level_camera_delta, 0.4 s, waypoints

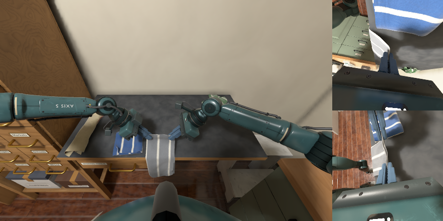R 24 458 346, -64 77 -2, -2 1 100, 4. L -73 454 345, 64 77 -1, 0 1 100, 3. Base. Head 0 42. Camera 1379, 0 67 74, 100 0 0

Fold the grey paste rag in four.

R500509538500500500502 L500509538500500500501 B500500500
